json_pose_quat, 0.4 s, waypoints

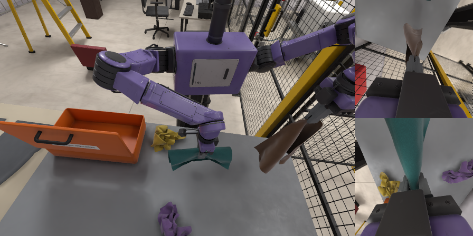R 422 -76 1041, 0 0 -100, 100 -1 0, 27. L 444 233 1282, 0 0 -100, -100 1 0, 2. Base. Camera 720 -227 1657, -62 9 -78, 8 100 4
{"right": {"position": [0.422, -0.076, 1.041], "rotation": [0.001, 0.712, 0.702, -0.002], "gripper": 0.027}, "left": {"position": [0.444, 0.233, 1.282], "rotation": [0.002, 0.703, -0.711, 0.001], "gripper": 0.002}, "base": [0.000, 0.000, 0.000]}

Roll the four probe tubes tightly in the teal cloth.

{"right": {"position": [0.421, -0.076, 1.042], "gripper": 0.021}, "left": {"gripper": 0.000}, "base": [0.000, 0.000, -0.008]}
